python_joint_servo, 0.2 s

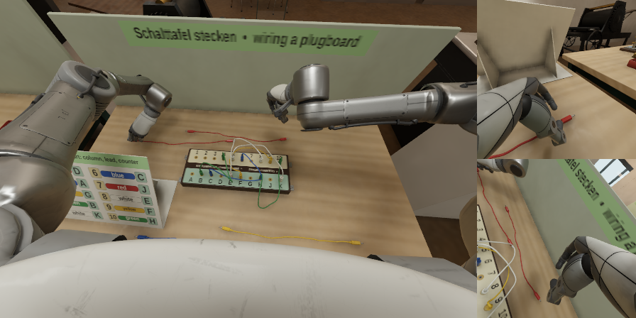R joints 70 54 -85 127 35 -69 66, 597 -101 1028, 9 -17 -98, 86 51 0, 12, tips 16 31 122, 18 71 123, 7 47 80, -11 43 71. L joints 71 39 -123 36 -80 89 12, 606 513 849, 11 56 -82, 98 -20 -1, 12, tips 16 -30 122, 18 -71 123, 7 -47 80, -11 -44 71. Torso joints 817. Base. Head 4 59. Camera 125 6 1499, 51 4 -86, 7 -100 0
right.servo_j([1.227, 0.947, -1.476, 2.215, 0.603, -1.200, 1.158])
right.gripper.move(0.012)
right.move_thumb(0.016, 0.031, 0.122)
right.move_index(0.018, 0.071, 0.123)
right.move_middle(0.007, 0.047, 0.080)
right.move_ring(-0.011, 0.043, 0.071)
left.servo_j([1.246, 0.676, -2.145, 0.623, -1.402, 1.546, 0.203])
left.gripper.move(0.012)
left.move_thumb(0.016, -0.030, 0.122)
left.move_index(0.018, -0.071, 0.123)
left.move_middle(0.007, -0.047, 0.080)
left.move_ring(-0.011, -0.044, 0.071)
torso.move(0.817)
base.move(0.000, 0.000, 0.000)
head.move(0.070, 1.030)

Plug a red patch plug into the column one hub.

right.move_middle(0.006, 0.047, 0.079)
left.servo_j([1.248, 0.680, -2.146, 0.633, -1.404, 1.540, 0.209])
left.move_index(0.018, -0.070, 0.123)
